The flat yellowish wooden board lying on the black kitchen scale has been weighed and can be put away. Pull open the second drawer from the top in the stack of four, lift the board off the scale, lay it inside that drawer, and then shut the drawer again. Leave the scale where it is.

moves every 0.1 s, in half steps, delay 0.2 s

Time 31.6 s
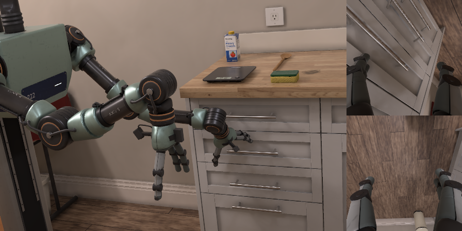C517 R483620509500600500539500592126t500425646i512574647m488574647e414588538 L533671665525576560414546477126t500580643i512421644m488417641e445611658

L501498512
L494494499m500502501
L486488479m500502501
R498496502 L476482452m500501501
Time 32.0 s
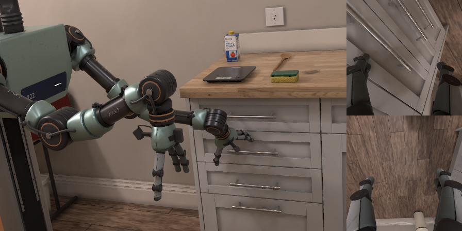C517 R483620509500600500539500592126t500425646i512574647m488574647e414588538 L534671667526574562415548479126t500580643i512421644m488420643e446610658

L470476435
L469474429
L470474433
R498498502 L476480452
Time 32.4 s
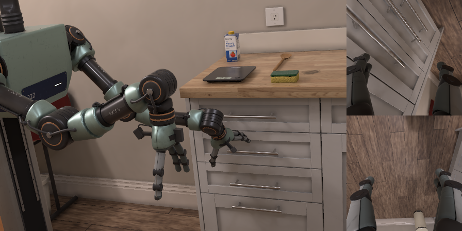C517 R483620509500600500539500592126t500425646i512574647m488574647e414588538 L529668656526574562415547478126t500580643i512421644m488421644e443611653

L485488468
L492494483
L496496496
hold
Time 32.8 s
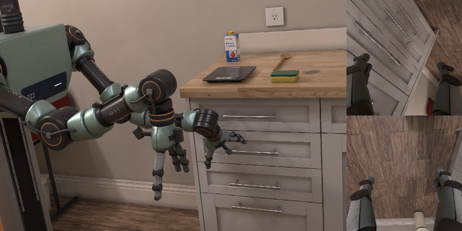C517 R483620509500600500539500592126t500425646i512574647m488574647e414588538 L525664647526574562415547478126t500580643i512421644m488421644e440611647

R498498502
hold
hold
hold
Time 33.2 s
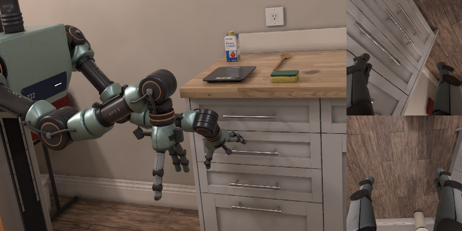C517 R483620509500600500539500592126t500425646i512574647m488574647e414588538 L525664646525574562415547478126t500580643i512421644m488421644e440611646

hold
hold
hold
